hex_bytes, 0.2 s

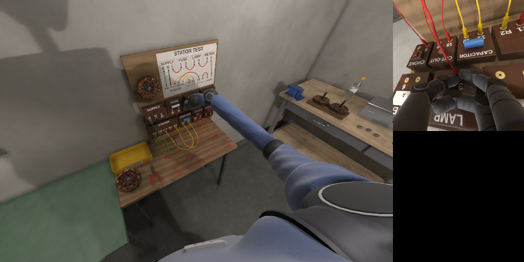R -45 641 879, -13 68 73, -98 1 -18, 0, tips 0 -11 173, 15 9 173, -15 -25 120. Base. Head -20 45. Camera 930, 0 72 70, 100 0 0

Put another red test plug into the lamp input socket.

7FB7FD80A800800800FFF800800800800800800800800800800800800800800
